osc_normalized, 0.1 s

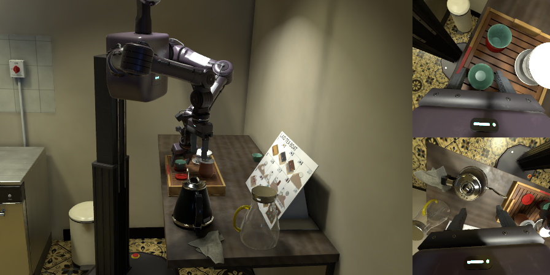R 399 -226 1115, 0 0 -100, -75 66 0, 69. L 219 64 934, -33 34 -88, 71 71 1, 69. Base. Camera 828 -1590 1640, -27 91 -31, 95 30 6

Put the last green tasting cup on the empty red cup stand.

[0.000, 0.000, 0.000, 0.000, 0.000, 0.000, -0.26, 0.002, 0.003, 0.010, 0.000, 0.000, 0.000, -0.25, 0.000, 0.000, 0.000]
